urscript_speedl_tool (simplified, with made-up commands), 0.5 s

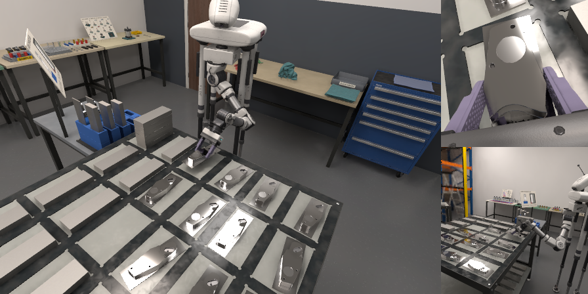R -46 761 1013, -47 71 -52, -75 0 67, 68. Base. Camera 820, 4 58 81, 100 -6 0

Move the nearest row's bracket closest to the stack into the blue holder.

speedl(in_tool([0.074, 0.098, -0.048, -0.01, 0.00, 0.32]), a=5)
rq_move(120)
set_base([0.000, 0.000, 0.000])
